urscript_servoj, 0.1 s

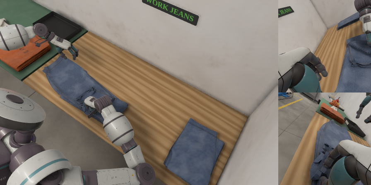R joints 84 29 -68 121 66 -68 -5, 520 131 36, 0 5 -100, 6 100 5, 15, tips 23 46 148, 29 78 151, 6 85 152. L joints 62 93 -32 105 125 -52 -48, 626 492 195, 11 -14 -98, -64 75 -17, 45, tips 21 -25 153, 30 -91 155, 6 -91 154. Torso joints 387. Base. Camera 155 -611 1348, 43 39 -81, 72 -70 4
servoj([1.4575, 0.5028, -1.1784, 2.1057, 1.1575, -1.1811, -0.0949]) # right
rq_move(223) # right
set_thumb([0.023, 0.046, 0.148]) # right
set_index([0.029, 0.078, 0.151]) # right
set_middle([0.006, 0.085, 0.152]) # right
servoj([1.0816, 1.6146, -0.5655, 1.8295, 2.1777, -0.9141, -0.8323]) # left
rq_move(159) # left
set_thumb([0.021, -0.025, 0.153]) # left
set_index([0.030, -0.091, 0.155]) # left
set_middle([0.006, -0.091, 0.154]) # left
set_torso([0.387])
set_base([0.000, 0.000, 0.0000])

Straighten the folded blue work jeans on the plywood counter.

servoj([1.4547, 0.4980, -1.1789, 2.1031, 1.1531, -1.1765, -0.0948]) # right
rq_move(255) # right
set_thumb([0.025, 0.060, 0.144]) # right
set_index([0.029, 0.067, 0.149]) # right
set_middle([0.006, 0.076, 0.151]) # right
set_base([0.000, 0.000, 0.0001])
